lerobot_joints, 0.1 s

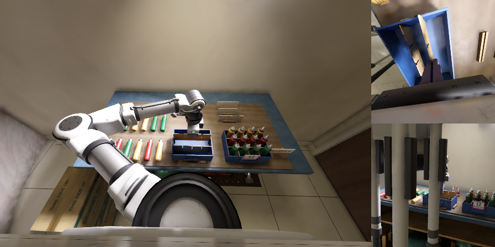R joints -62 90 94 132 -88 -87 21, 596 -26 899, -1 0 -100, 100 -1 -1, 2. Torso joints 663. Base. Camera 245 1 1447, 61 1 -79, 2 -100 0
{"j1.pos": -61.8, "j2.pos": 89.9, "j3.pos": 93.6, "j4.pos": 131.8, "j5.pos": -87.9, "j6.pos": -87.3, "j7.pos": 20.6, "grip.pos": 2, "t1.pos": 663.2, "forward.pos": 0.0, "left.pos": 0.0, "turn_left.pos": 0.0}

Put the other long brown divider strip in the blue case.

{"j1.pos": -61.5, "j2.pos": 88.4, "j3.pos": 97.3, "j4.pos": 131.4, "j5.pos": -84.3, "j6.pos": -85.5, "j7.pos": 20.5, "grip.pos": 0, "t1.pos": 668.1, "forward.pos": 0.0, "left.pos": 0.0, "turn_left.pos": 0.0}
